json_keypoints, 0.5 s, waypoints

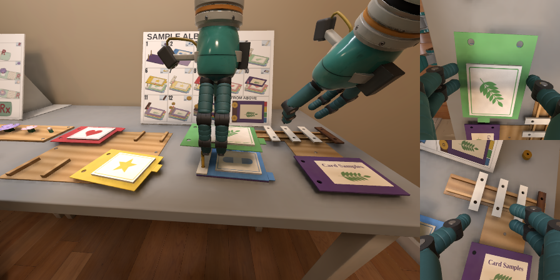R 462 -209 93, 59 -7 -80, 16 -96 21, 50, tips 0 -34 146, 12 33 147, -12 33 147. L 424 -28 75, -2 0 -100, 98 -17 -1, 86, tips 0 56 145, 12 -47 147, -12 -47 147. Base. Head -3 30. Camera 198 -5 188, 87 -4 -50, -5 -100 0
{"right": {"points": [391.7, -201.0, 189.7, 456.7, -175.9, 86.1, 468.2, -243.1, 100.4], "thumb": [0.0, -34.0, 145.9], "index": [11.5, 32.6, 146.7], "middle": [-11.5, 33.0, 147.0]}, "left": {"points": [425.7, -28.1, 194.7, 476.1, -37.6, 73.9, 371.6, -19.1, 75.5], "thumb": [0.0, 56.0, 145.2], "index": [11.5, -47.5, 146.9], "middle": [-11.5, -47.0, 146.5]}, "base": [0.0, 0.0, 0.000], "head": [-0.052, 0.522]}

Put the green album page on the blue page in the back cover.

{"right": {"points": [393.6, -217.8, 189.4, 458.6, -192.7, 85.6, 470.1, -259.9, 100.0], "thumb": [0.0, -34.1, 145.9], "index": [11.5, 33.1, 146.6], "middle": [-11.5, 33.3, 146.9]}, "left": {"points": [424.2, -51.7, 179.9, 468.1, -60.8, 59.6, 378.2, -44.0, 60.3], "thumb": [0.0, 50.0, 145.6], "index": [11.5, -43.6, 146.9], "middle": [-11.5, -41.9, 146.5]}, "base": [0.1, 0.1, 0.000]}
